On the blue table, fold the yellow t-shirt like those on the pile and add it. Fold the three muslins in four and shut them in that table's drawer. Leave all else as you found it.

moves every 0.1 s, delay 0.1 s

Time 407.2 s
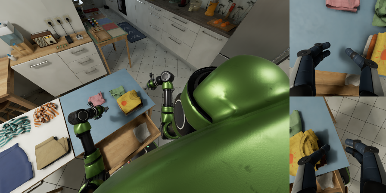C558 R510669378477591535594511532038t500472645i512527646m488527646e541656286 L421673321484595525576496565038t500528645i512473647m488474647e446656223

R454501516495498496500 L469502523497501498500
R451500517496497496500t500502500i500499500m500499500 L467501525497500498500
R449500517496497497500t500505499i500497500m500497500 L465501527497500498500
R449501517496498497500t500502500i500499500m500499500 L464501527497500498500t500499500i500501500
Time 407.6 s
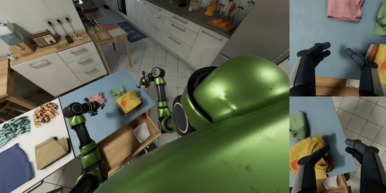C558 R496669383481594529594508534038t500472645i512527646m488527646e537654295 L411674328487597521577496564038t500528645i512473647m488474647e440654233

R450501516496498497500t500499500 L465502526497501498500
R452501514496498496500t500498500 L467502525497501498500
R456501512496497496500t500499500 L471502523497501498500
R461503509496497496500 L474502521497500499500
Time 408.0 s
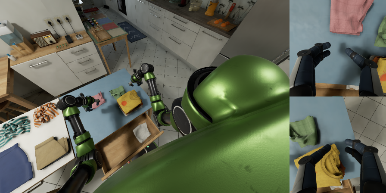C558 R480670389485596524593506536035t500474645i512525646m488526646e531651306 L400675337490598517577497564037t500527645i512474647m488474647e433649244

R466504507495498497500 L478503518497500499500
R469506505495498497500 L480504517497500498500
R471508504495498497500 L481506516496501498500
R471510503495498497500 L482507516496501498500
